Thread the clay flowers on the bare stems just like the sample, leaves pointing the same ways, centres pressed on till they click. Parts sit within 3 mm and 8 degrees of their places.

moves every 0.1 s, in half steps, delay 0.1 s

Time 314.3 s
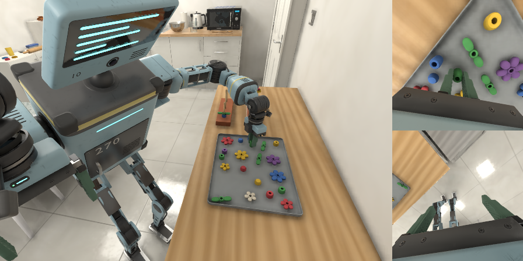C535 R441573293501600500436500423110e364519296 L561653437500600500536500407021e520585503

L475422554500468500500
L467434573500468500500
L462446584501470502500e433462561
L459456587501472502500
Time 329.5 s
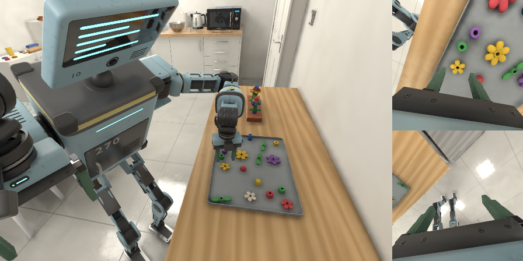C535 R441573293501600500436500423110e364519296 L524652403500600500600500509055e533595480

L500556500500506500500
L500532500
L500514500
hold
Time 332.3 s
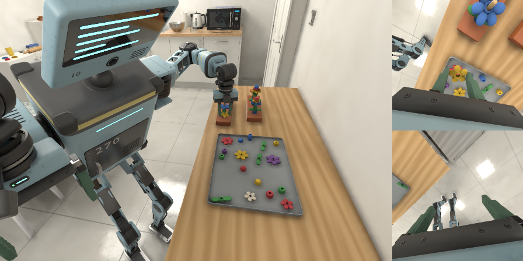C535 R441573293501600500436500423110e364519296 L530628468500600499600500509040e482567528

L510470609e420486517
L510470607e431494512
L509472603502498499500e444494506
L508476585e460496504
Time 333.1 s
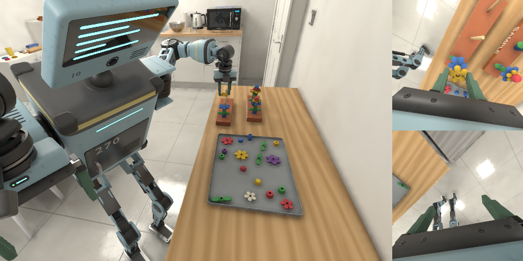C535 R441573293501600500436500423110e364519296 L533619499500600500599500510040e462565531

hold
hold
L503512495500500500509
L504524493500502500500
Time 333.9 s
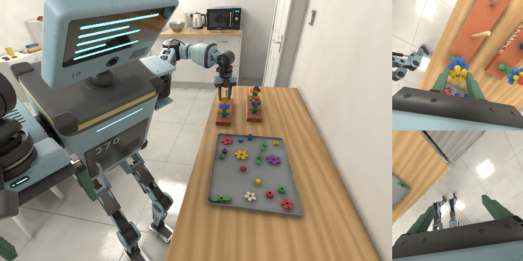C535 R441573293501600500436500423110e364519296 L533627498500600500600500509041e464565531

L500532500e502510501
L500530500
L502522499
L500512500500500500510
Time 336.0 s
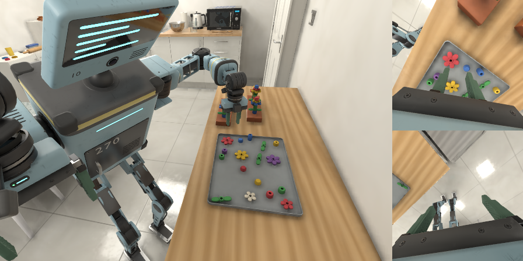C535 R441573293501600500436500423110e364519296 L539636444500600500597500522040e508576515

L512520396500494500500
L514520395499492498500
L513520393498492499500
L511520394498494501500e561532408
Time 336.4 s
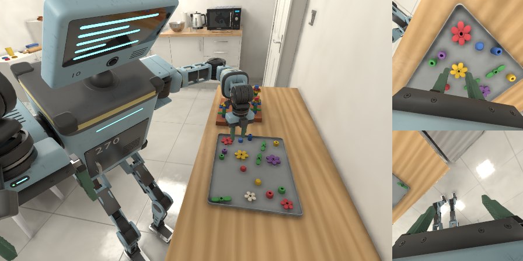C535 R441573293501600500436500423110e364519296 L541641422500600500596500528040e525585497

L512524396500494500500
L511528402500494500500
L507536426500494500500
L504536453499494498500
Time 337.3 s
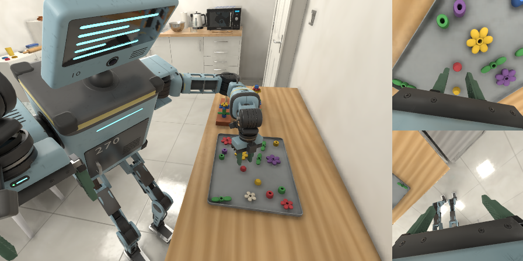C535 R441573293501600500436500423110e364519296 L544650399500600500594500533040e535593475

hold
hold
L501500502
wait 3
L500528500
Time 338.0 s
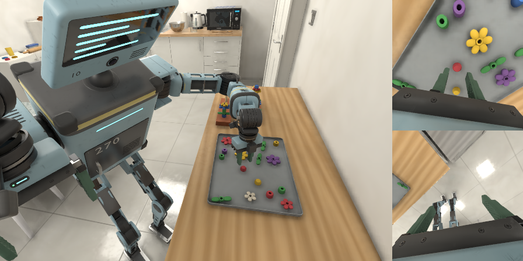C535 R441573293501600500436500423110e364519296 L544650399501600500594500533040e534593476

L500554500
L500554500
L499532498
L499514498
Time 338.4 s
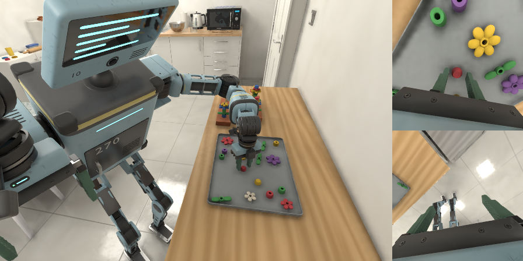C535 R441573293501600500436500423110e364519296 L544659399500600500594500533040e534597475

L500504500
hold
L500500500500500500483
hold
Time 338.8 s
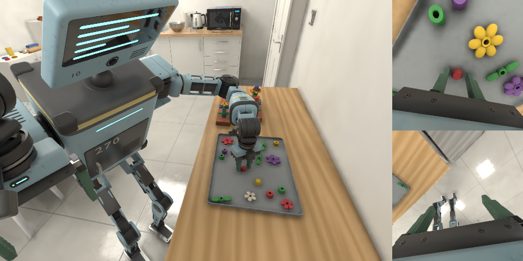C535 R441573293501600500436500423110e364519296 L544660399500600500594500533031e534597475

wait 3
L500500500500500500496
hold
hold
L497472513500500500508
L496444530
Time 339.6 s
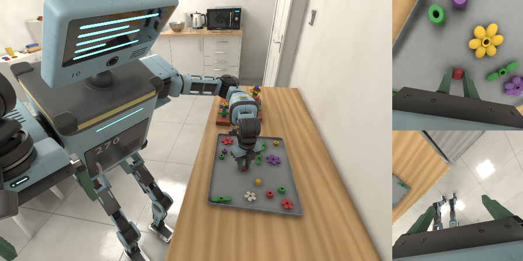C535 R441573293501600500436500423110e364519296 L543656401501600500594499533026e534596476

L493436560
L489448586501502502500
L489456600
L488462604
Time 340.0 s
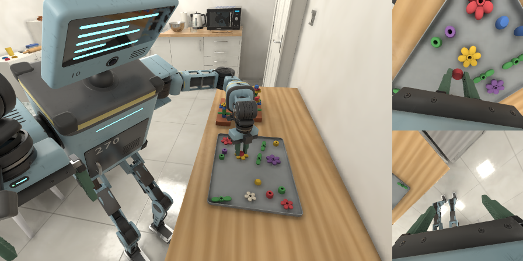C535 R441573293501600500436500423110e364519296 L542646416500600500595500532026e528588492

L486466605
L487466607
L486464605
L486464603500502500500e414458574
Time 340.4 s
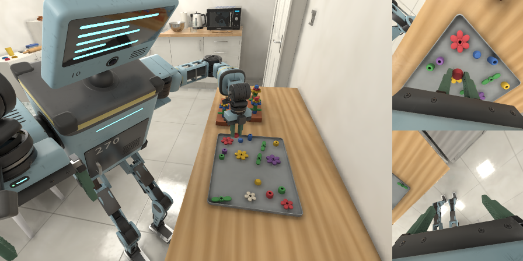C535 R441573293501600500436500423110e364519296 L539638439500600500595500532026e513578511

L486466605e405464571
L488466604
L488464604
L488466604
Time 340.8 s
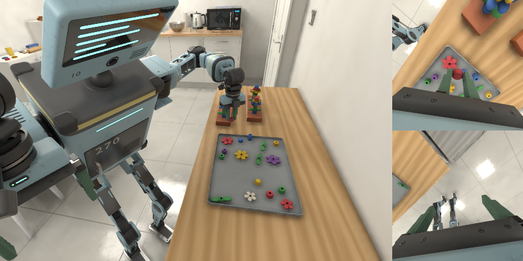C535 R441573293501600500436500423110e364519296 L536631462500600500595500532026e492570524

L488466604
L488464604e408484526
L488464604500502500500e416492518
L489468598e425496514
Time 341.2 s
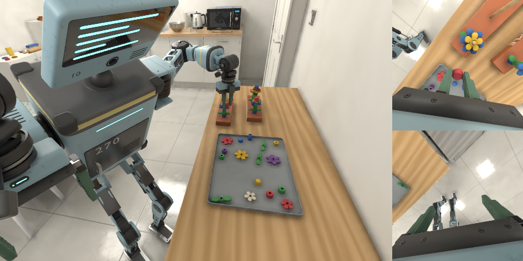C535 R441573293501600500436500423110e364519296 L533622487500600499595500531026e472567530

L491472583
L493480562
L497490534
L499496511
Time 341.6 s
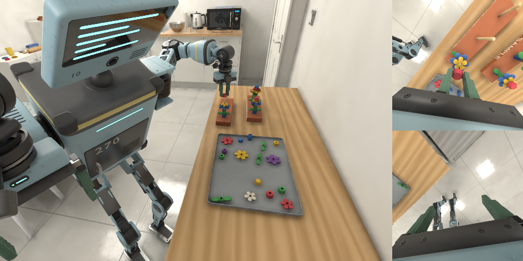C535 R441573293501600500436500423110e364519296 L532619497500600499595500531026e463566531

hold
hold
hold
L500500500
L502506501500500500509
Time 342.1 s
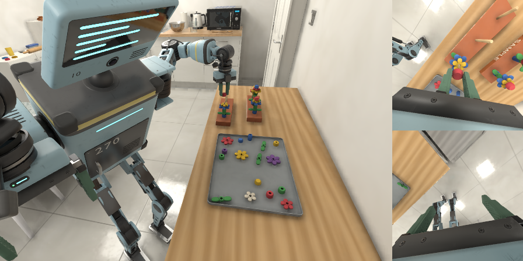C535 R441573293501600500436500423110e364519296 L532618497500600500595500531026e463566531

L507518502
L507530502
L504536501
L502536501
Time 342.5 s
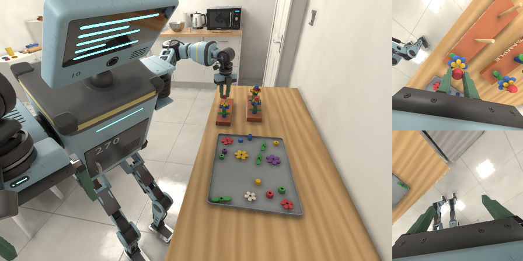C535 R441573293501600500436500423110e364519296 L533624498500600500595500531026e464566531

L500532500
L500526500e502510501
L500518500
L500510500
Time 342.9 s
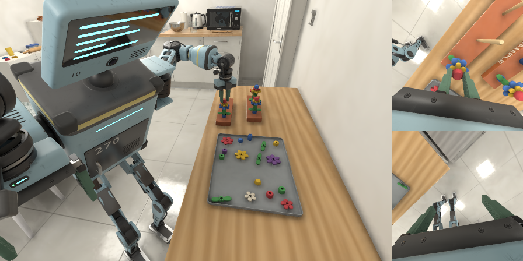C535 R441573293501600500436500423110e364518296 L533630498500600500595500531026e464567532

hold
hold
L501502502500500500490
L501506502
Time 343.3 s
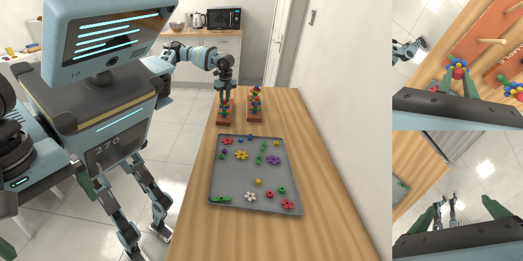C535 R441573293501600500436500423110e364518296 L533630498500600500595500531026e464567532

L501512502
L501520502
L501522502
hold
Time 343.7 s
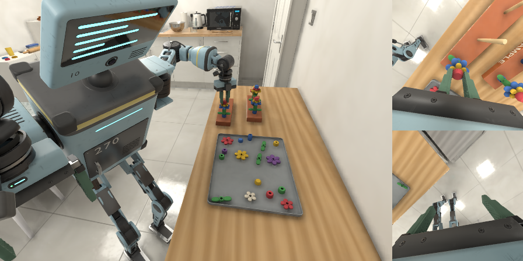C535 R440573292501600500436500423110e364518296 L533630498501600500595499531025e464567532

L501514502
L501508502
L501506502
hold
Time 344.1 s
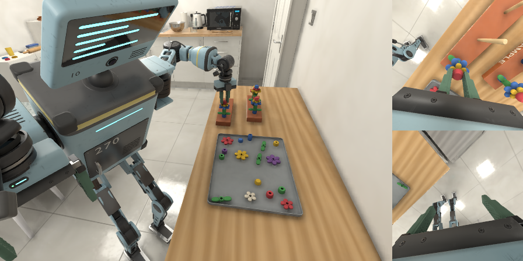C535 R441573293501600500436500423110e364519296 L533631498501600500595500531025e464567532

hold
L501502502501500502509
L501496502
L501494502
L501492502502500499509
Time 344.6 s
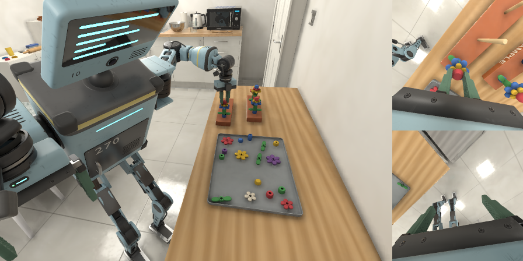C535 R441573293501600500436500423110e364519296 L533630498499600500595501531026e465567531

L501492502
hold
hold
L500494500499500498512
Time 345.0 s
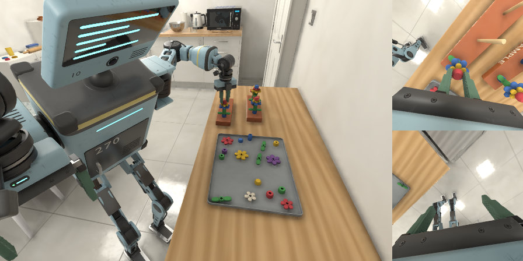C535 R441573293501600500436500423110e364518296 L533630498500600500595500530026e465567531

hold
L500500500
hold
hold
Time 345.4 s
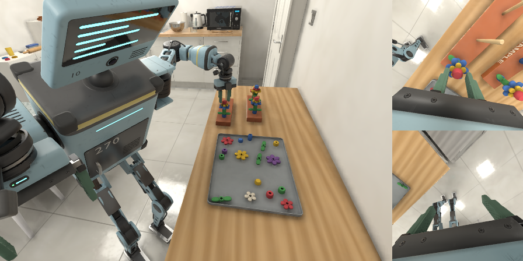C535 R441573293501600500436500423110e364518296 L534629498501600500595499531038e464567531

hold
L503472487
L508448469501500502503e522502498
L519456437
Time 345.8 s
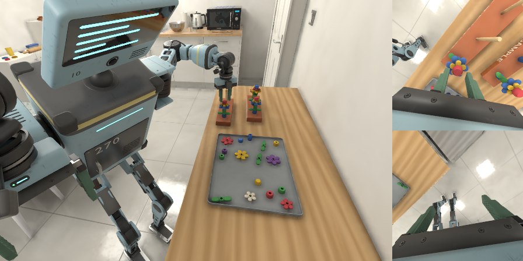C535 R441573293501600500436500423110e364519296 L534624495500600500595500531041e466566531

L530480411500498500500
L533502398
L533516396
L533522396e599528468
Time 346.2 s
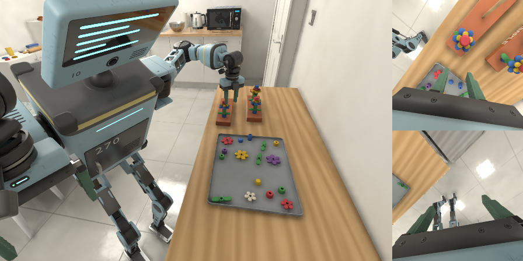C535 R441573293501600500436500423110e364519296 L541623475500600500595500531041e484568527

L535522396
L535520396
L533522396
L533522396
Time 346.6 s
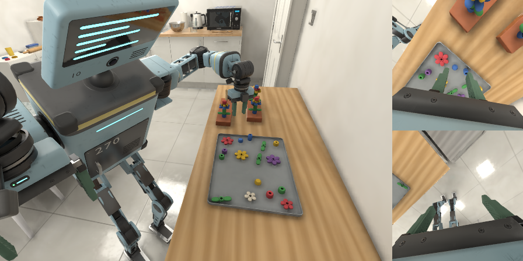C535 R441573293501600500436500423110e364519296 L548627452500600500595500531041e506575517

L535520398
L535520398500498500500
L533522398
L533522396
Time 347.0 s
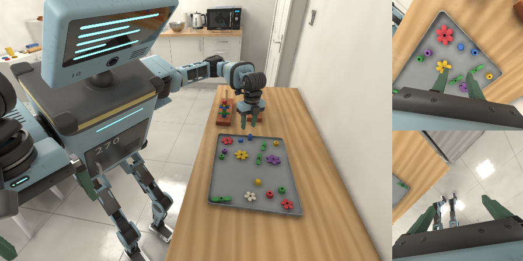C535 R441573293501600500436500423110e364519296 L555632430500600501595500532041e523583500

L533520396e558528406
L533520396
L533520396
L533522398
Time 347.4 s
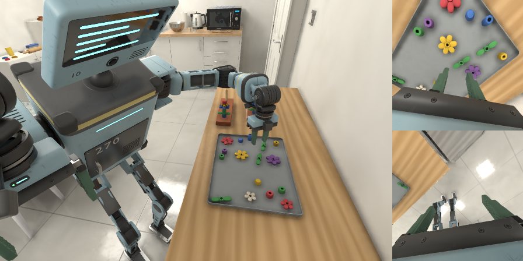C535 R441573293501600500436500423110e364519296 L563637405500600501595500532041e534589479

L535522398
L535522396
L533522398498498499500
L534526400
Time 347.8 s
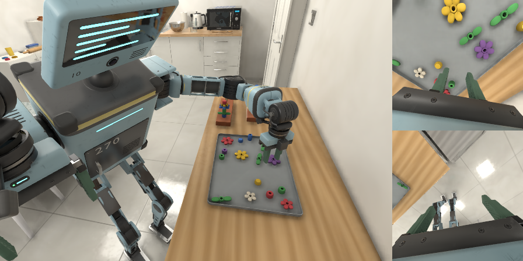C535 R441573293501600500436500423110e364519296 L569641386500600500594500533041e539593456

L531532405
L524536427
L517536454
L509524481
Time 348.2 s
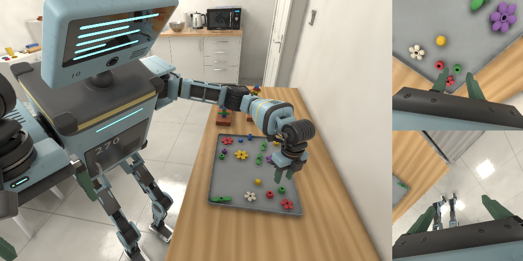C535 R441573293501600500436500423110e364519296 L574649370500600500594500533041e538596438

hold
hold
hold
L501530502
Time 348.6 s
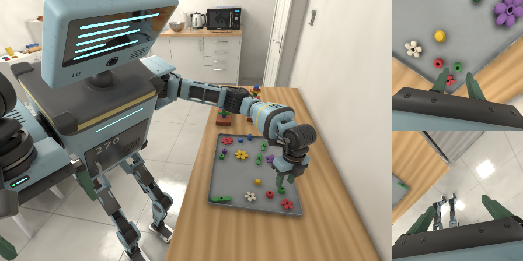C535 R441573293501600500436500423110e364519296 L574650369500600500594500533041e537596437

L501556504
L501554504
L500530500
L498514499500500500500
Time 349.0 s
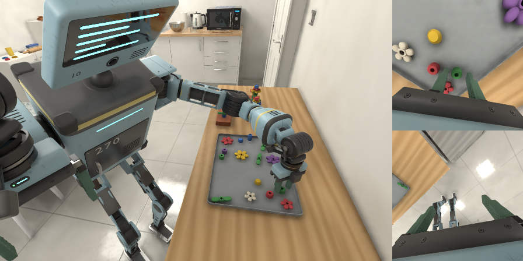C535 R441573293501600500436500423110e364519296 L574660370500600500594500533041e536600437

hold
hold
L500500500500500500482
hold
hold
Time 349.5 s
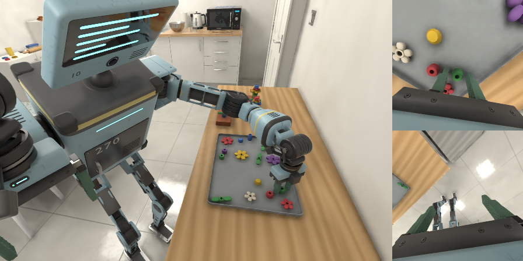C535 R441573293501600500436500423110e364519296 L574660370500600500594500533031e536600437

hold
hold
L502500499500500500496
hold
L500500500
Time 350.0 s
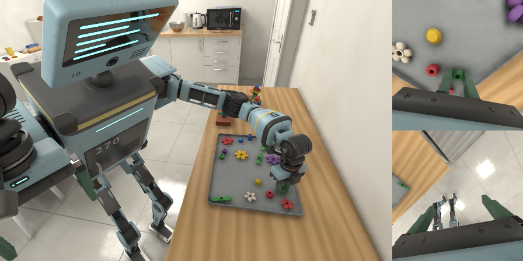C535 R441573293501600500436500423110e364519296 L575660370500600500594500533025e536600437

hold
L499496502500500500508
L497472513
L495448528
L491444560
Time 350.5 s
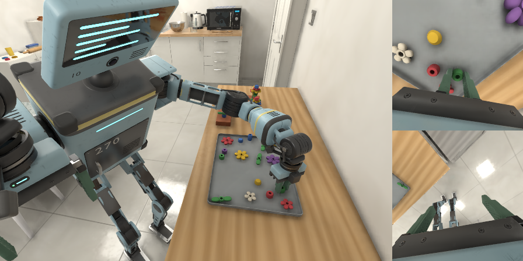C535 R441573293501600500436500423110e364519296 L574656371501600500594500533026e537598441

L484456589
L482468604
L480474606
L481476608e485476607
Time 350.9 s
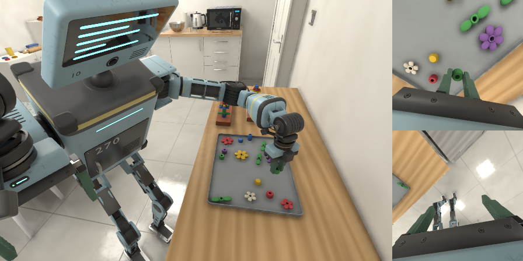C535 R441573293501600500436500423110e364519296 L571647390501600500594499533026e537595463

L480474606
L480474606501502502500
L480476606
L480476606
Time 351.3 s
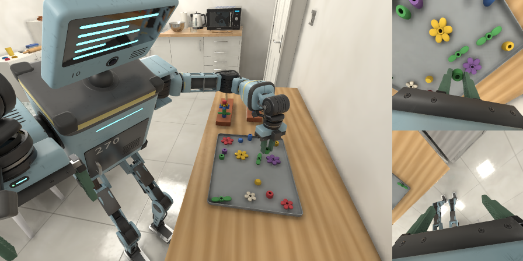C535 R441573293501600500436500423110e364519296 L567641413500600500595500532026e532589484

L481476608
L480474605
L482474604
L480476606
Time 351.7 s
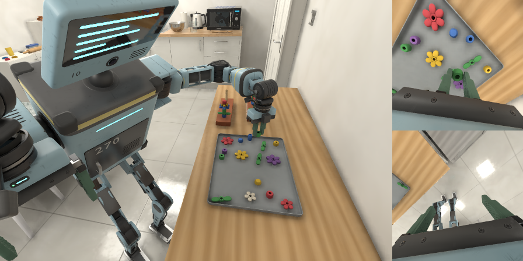C535 R441573293501600500436500423110e364519296 L563636436500600500595500532026e520582503

L480476606
L482476604
L482474606e426466557
L482474604e428474548
